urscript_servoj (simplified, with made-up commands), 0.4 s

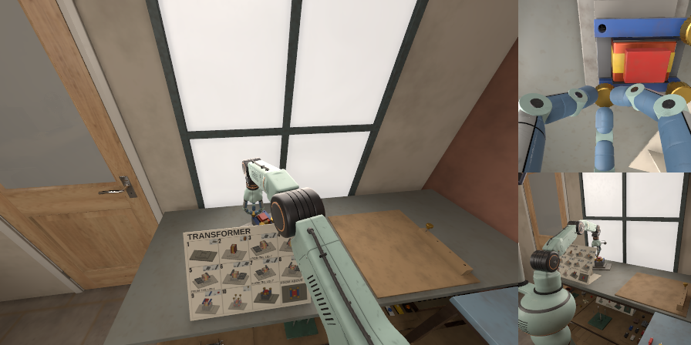R joints -12 61 43 -1 73 -160, 673 145 118, 0 0 -100, -99 14 0, 14, tips 0 -16 145, 13 7 145, -13 7 145. Torso joints 321. Base. Camera 57 198 734, 84 -11 -53, -13 -99 0
servoj([-0.2126, 1.0573, 0.7481, -0.0181, 1.2724, -2.7860])
rq_move(229)
set_thumb([0.000, -0.016, 0.145])
set_index([0.013, 0.007, 0.145])
set_middle([-0.013, 0.007, 0.145])
set_torso([0.321])
set_base([0.000, 0.000, 0.0000])

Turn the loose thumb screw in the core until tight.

servoj([-0.2134, 1.0703, 0.7484, -0.0205, 1.2601, -2.8440])
rq_move(249)
set_thumb([0.000, -0.012, 0.145])
set_index([0.008, 0.005, 0.144])
set_middle([-0.008, 0.005, 0.144])
